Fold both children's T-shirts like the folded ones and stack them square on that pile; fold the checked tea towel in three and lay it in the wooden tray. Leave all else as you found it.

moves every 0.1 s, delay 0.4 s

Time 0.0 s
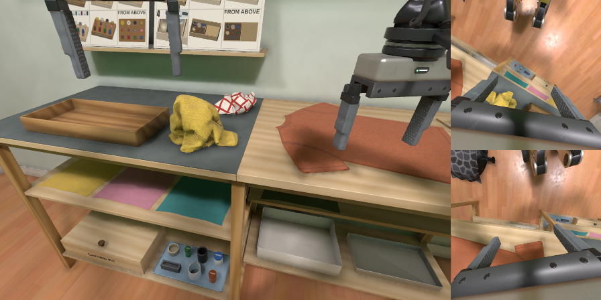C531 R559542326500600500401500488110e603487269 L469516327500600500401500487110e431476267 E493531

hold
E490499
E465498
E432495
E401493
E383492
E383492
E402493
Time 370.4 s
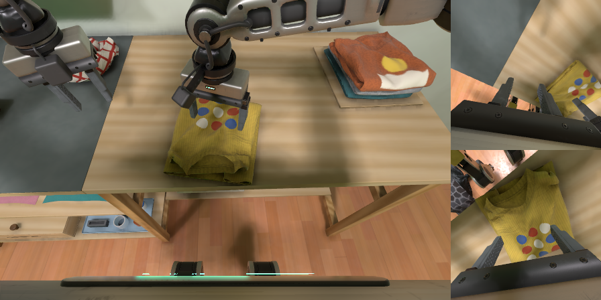C558 R496594328500600502405500531097e563520310 L435580329507600504593492536050e382532275 E500558

hold
R500500500500500500500
hold
R500501500
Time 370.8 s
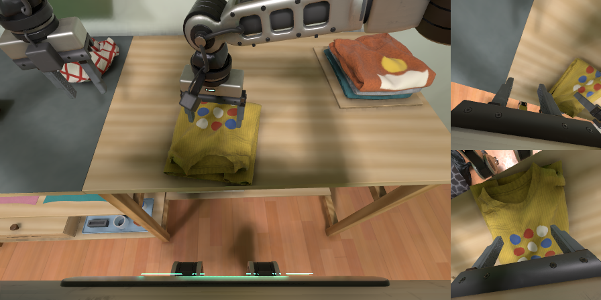C558 R495598331500600500401500514097e561522310 L431578334505600503598495518050e384531277 E500558

R500507500
R500515500
R500518500
R500518500
R500518500
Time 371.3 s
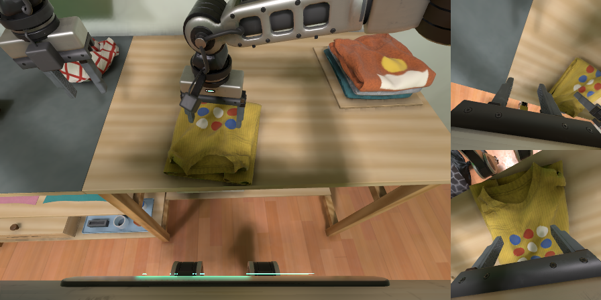C558 R495598331500600500401500514097e561522310 L432578334505600503598495518050e384531277 E500558

R500517501
R500511500
hold
hold
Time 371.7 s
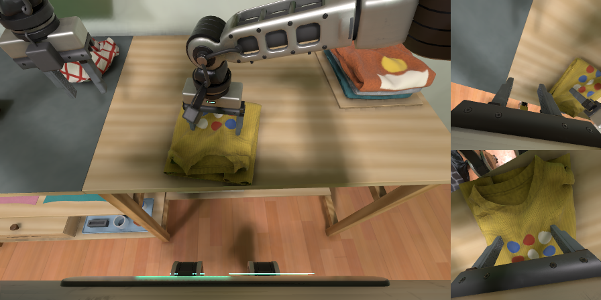C558 R495606331500600500401500514097e560526311 L432578334505600503598495518050e384531277 E500558

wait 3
R500501500
R500502500
R500503500
hold
R500502500
hold
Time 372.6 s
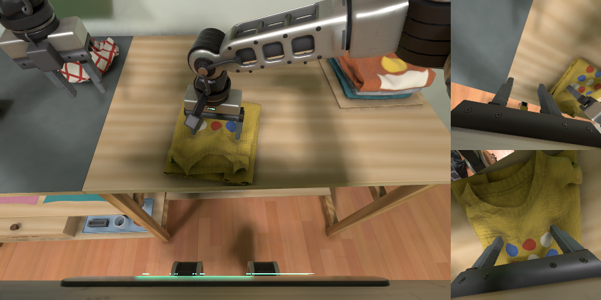C558 R495610331500600500401500514097e559529311 L432578334505600503598495518050e384531277 E500558

R500502500
hold
R501502500
hold
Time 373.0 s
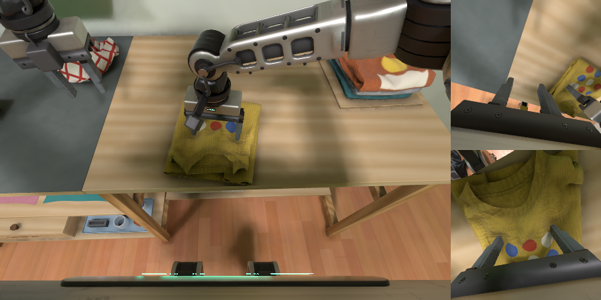C558 R495610331500600500401500514097e559529311 L432578334505600503598495518050e384531277 E500558

hold
R500502500
hold
R501502500499501500500
R502502503499506500500
R504502505500511500500
R506503506500514500500
R506503507500516500500
R506502507500516500500
